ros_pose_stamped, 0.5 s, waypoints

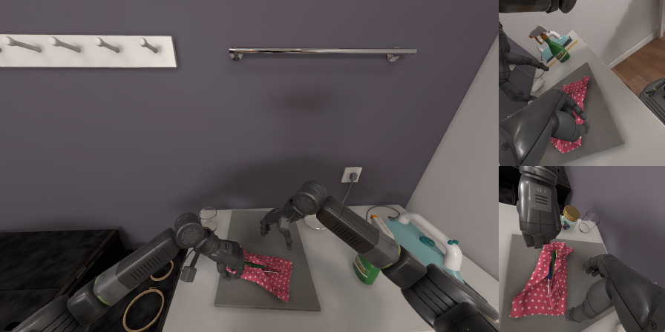R 491 -70 348, -8 -11 -99, 62 77 -13, 84, tips 15 -3 125, 21 96 126, 4 96 125, -13 97 121, -28 97 106. L 400 71 285, 0 0 -100, -12 99 0, 0, tips 15 -36 124, 16 -57 125, 6 -43 74, -10 -40 66, -22 -39 59. Base. Camera 94 4 822, 89 4 -44, 4 -100 0
right_pose: {position: {x: 0.4913, y: -0.0701, z: 0.3475}, orientation: {x: -0.332, y: -0.941, z: 0.064, w: 0.021}}
right_gripper: {position: 0.0843}
right_thumb: {thumb_x: 0.0149, thumb_y: -0.0029, thumb_z: 0.1246}
right_index: {index_x: 0.0210, index_y: 0.0965, index_z: 0.1258}
right_middle: {middle_x: 0.0037, middle_y: 0.0963, middle_z: 0.1253}
right_ring: {ring_x: -0.0127, ring_y: 0.0968, ring_z: 0.1213}
right_little: {little_x: -0.0278, little_y: 0.0975, little_z: 0.1059}
left_pose: {position: {x: 0.3997, y: 0.0706, z: 0.2845}, orientation: {x: 0.062, y: -0.998, z: -0.002, w: 0.000}}
left_gripper: {position: 0.0000}
left_thumb: {thumb_x: 0.0148, thumb_y: -0.0363, thumb_z: 0.1245}
left_index: {index_x: 0.0159, index_y: -0.0571, index_z: 0.1254}
left_middle: {middle_x: 0.0064, middle_y: -0.0435, middle_z: 0.0741}
left_ring: {ring_x: -0.0098, ring_y: -0.0401, ring_z: 0.0657}
left_little: {little_x: -0.0216, little_y: -0.0391, little_z: 0.0594}
base: {forward: 0.0000, left: 0.0000, turn_left: 0.000}

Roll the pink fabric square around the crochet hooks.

right_pose: {position: {x: 0.4915, y: -0.0703, z: 0.3474}, orientation: {x: -0.332, y: -0.941, z: 0.064, w: 0.021}}
right_gripper: {position: 0.0846}
right_middle: {middle_x: 0.0037, middle_y: 0.0965, middle_z: 0.1253}
right_ring: {ring_x: -0.0128, ring_y: 0.0970, ring_z: 0.1213}
right_little: {little_x: -0.0273, little_y: 0.0977, little_z: 0.1060}
left_pose: {position: {x: 0.4865, y: 0.0699, z: 0.2906}, orientation: {x: 0.225, y: -0.974, z: 0.003, w: 0.000}}
left_thumb: {thumb_x: 0.0159, thumb_y: -0.0452, thumb_z: 0.1226}
left_index: {index_x: 0.0172, index_y: -0.0478, index_z: 0.1238}
left_middle: {middle_x: 0.0064, middle_y: -0.0433, middle_z: 0.0734}
left_ring: {ring_x: -0.0099, ring_y: -0.0403, ring_z: 0.0653}
left_little: {little_x: -0.0209, little_y: -0.0392, little_z: 0.0587}
base: {forward: 0.0001, left: 0.0000, turn_left: 0.000}
